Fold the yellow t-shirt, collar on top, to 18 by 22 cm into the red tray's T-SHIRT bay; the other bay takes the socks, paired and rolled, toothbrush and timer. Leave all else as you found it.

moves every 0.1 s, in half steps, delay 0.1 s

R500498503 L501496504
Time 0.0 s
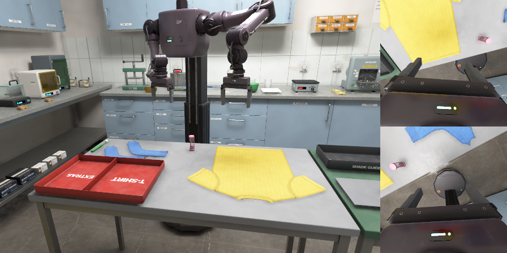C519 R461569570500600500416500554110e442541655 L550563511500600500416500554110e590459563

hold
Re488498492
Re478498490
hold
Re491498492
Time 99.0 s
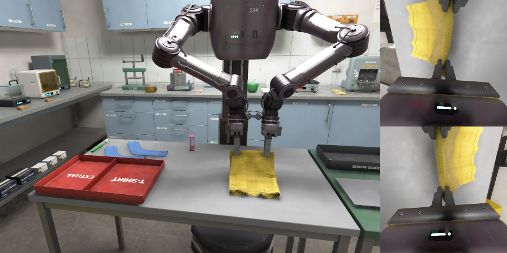C519 R545602466500595470482471406007e477500480 L573602461490596473517529594008e646494474

R497468487498502501500 L497470487
R497468487496502501500 L497470487497500500500e499482493
R497468490 L498468488e499480493
R497470490497500500500 L498468491497500500500e502484496
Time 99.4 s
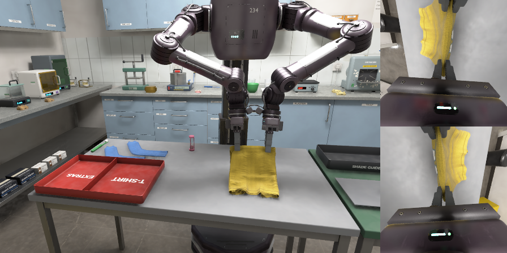C519 R544595463500595469481469407007e475497479 L573595457489595471517531594008e647490473

R498470491 L498470491e505486496
R498472494497500503500 L498472494497500500500e505488496
R498472494 L499472496e503488497
R500472497497500500500 L500472497497500500500e503486497
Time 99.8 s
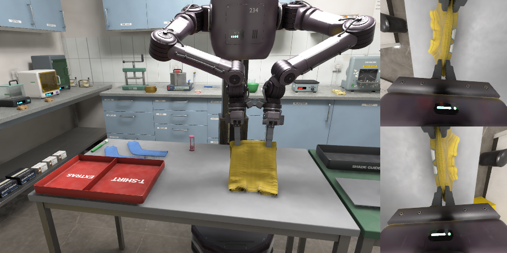C519 R544589461499594467482467407007e475495478 L572589455489594469517532593008e648487472

R499472498497500500500 L499472498
R497472500 L499472498497500500500
R499470498497500503500 L499470498
R499470498496502501500 L499470498496500501500
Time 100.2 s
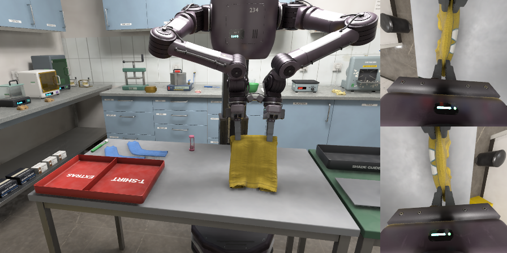C519 R544583460499594466482466408007e474492477 L572583454489594468517534593008e649485472

R500468500 L500468500
R500468500497500500500e505470488 L500466500
R500468500e510456481 L499468498497500500500
R499466498497500503500e514454480 L499468498
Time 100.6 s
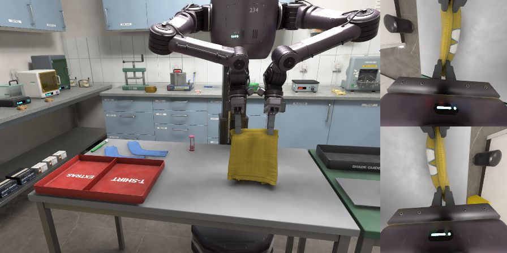C519 R544576459499593463482464409007e475486475 L572576454488593466516536592008e650482472

R498466501497500503500e514454483 L500468500496500501500
R500468500e514452485 L500468500
R500470500497500500500e509456489 L498468501497498500500
R498470501496500501500e511462491 L500470500497498500500
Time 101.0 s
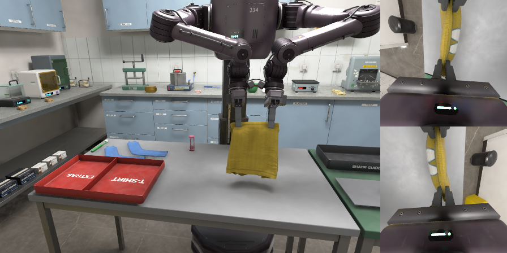C519 R544569459498592462482462409007e478476472 L572569453488592464516538591008e650479471

R497472503e510464494 L498472501497500500500
R498474501e507466496 L498472501
R500476500497500500500e506468498 L498476501497500500500
R500478500e505472496 L500480500
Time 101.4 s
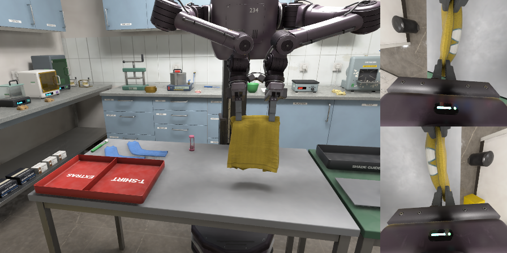C519 R544563459498592460482461410007e480468470 L572563453488592462516539591008e650476471

R498480501e505474496 L500480500
R498484501498500501500e507474499 L498482501498500501500
R498486501e509478498 L498486501
R500490503e507480499 L500490503
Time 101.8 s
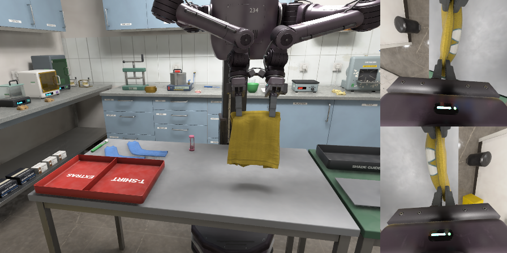C519 R543559458498591459483459410007e482463470 L572559453487591461515540590008e651474471

R500494503e507482499 L500494503
R500496503
hold
hold
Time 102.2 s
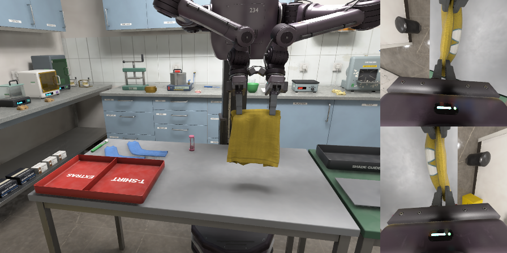C519 R544558458498591459483459410007e483460470 L572558453487591461515540590008e651474471

hold
hold
hold
hold
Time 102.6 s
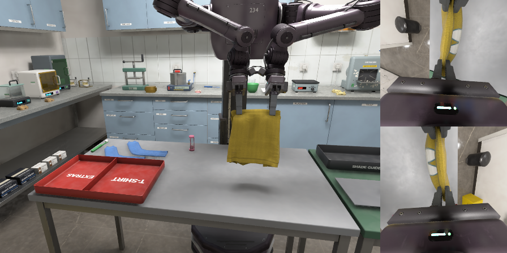C519 R544558458498591459483460410007e483460470 L572558453487591461515540590008e651474471

hold
B500497499
B501490497
B501481494
R491500502499502498500 L491498502499500498500 B502472492
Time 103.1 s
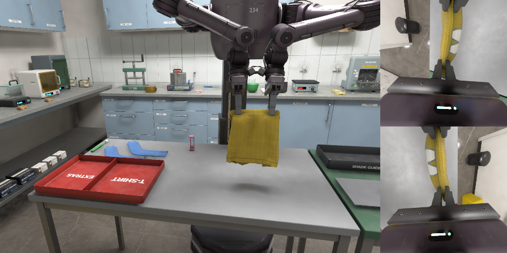C519 R541558458497591459482459410007e478460471 L570558453487591461516540590008e646474470

B502464489
R490498503499500498500 B502457487
B502451485
R500498503 B503447484
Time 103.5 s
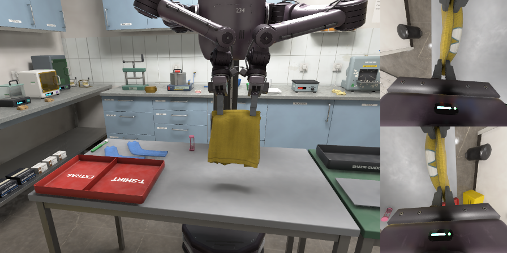C519 R519558459496591459478459411007e455460474 L547558452486591462519541589008e623474466

B503444483
B503441482
B503438481
B503438481
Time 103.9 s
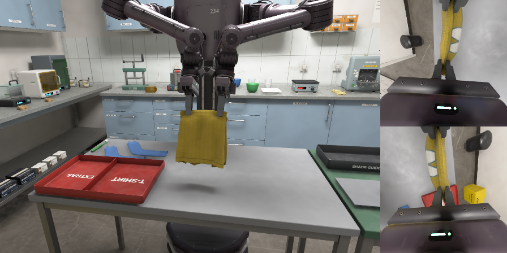C519 R493558461494591459474459412007e433460478 L521558453484591462523541588008e601474464

B503439481
B503441481
B503443483
B503448484
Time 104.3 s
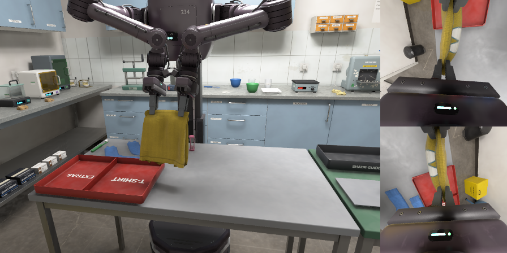C519 R455558466492591460468459414007e394460488 L482558456482591463529541587008e560474462

B502454486
B502460487
B502466490
B502474492
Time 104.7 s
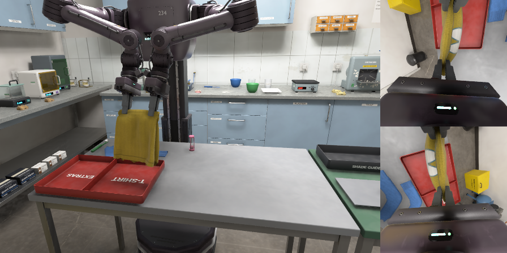C519 R431558470490591460465459416007e373460494 L458558459480591464533541585008e538474462

B501482495
B500491497
hold
hold
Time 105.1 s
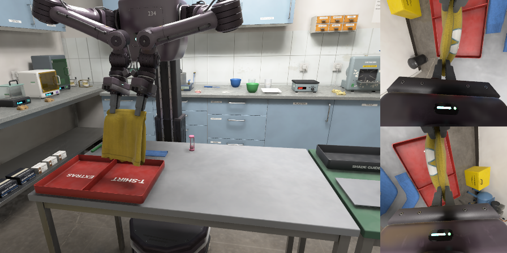C519 R423558472489591460464459416007e368460496 L450558461480591464534541585008e532474462

hold
hold
hold
hold
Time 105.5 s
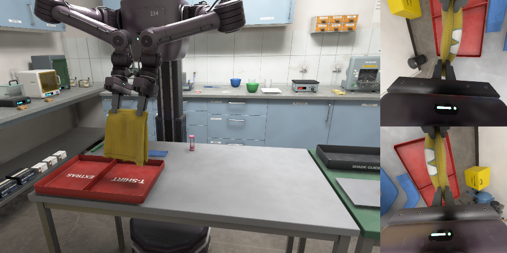C519 R425558472489591460464459416007e368460496 L451558461479591464534541585008e532474462

hold
hold
hold
hold
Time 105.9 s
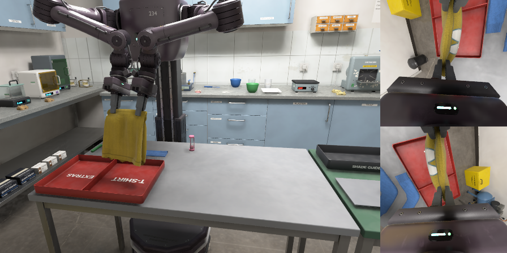C519 R424558472489591460464459416007e367460496 L451558461480591464534541585008e532474462

hold
hold
hold
R500500506500500500500 L500498506
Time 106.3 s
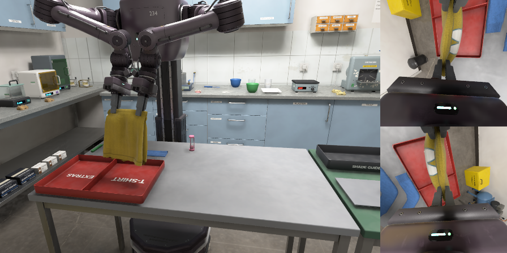C519 R424558472489591460464459416007e367460496 L451558461480591464534541585008e532474462

R499500508502498499500 L501500510502498499500
R501500510503498500500 L502500514
R500500513503498500500 L502500514504498499500
R502500514504496499500 L501502517504496499500
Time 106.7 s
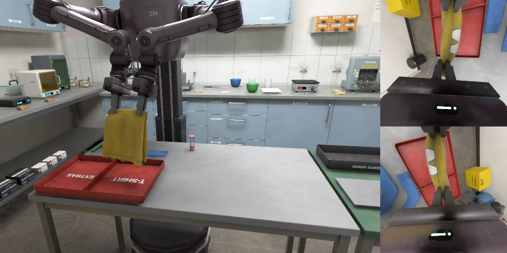C519 R424559473490592462465460415007e367460497 L451558463480592465533539586008e531474462

R502502514506496498500 L503502519504496499500
R500502516506496498500 L501500523504496499500e489494496
R500502518504496499500 L501500523506496498500e482488497
R500502518504494499500 L502502524506496498500e483486496
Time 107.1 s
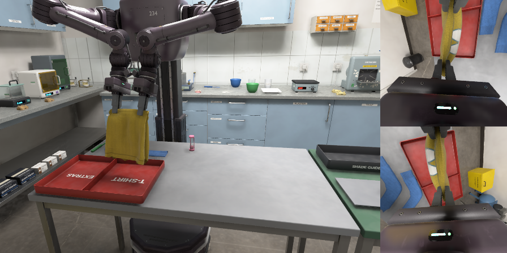C519 R425559476492593465467465412007e365461498 L451559466482593469530536588008e528473461

R500502518506494498500 L502502524506494498500e485490495
R501502520506496498500 L502502524506494498500e483490496
R501502520506496498500 L502502524506494498500e482484494
R501502520506494498500 L504502526506494498500e482484494
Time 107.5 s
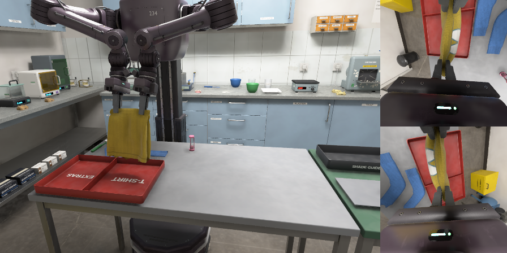C519 R425560480495595469471469410007e362461499 L452560471485595472527531591008e524470460

R501502520506494498500 L504502526506496498500e486492499
R501504520507494499500 L504504526506496498500e485488497
R501502520507494499500 L504504526507494496500e483490496
R501502520506494498500 L502502524507494496500e485492497
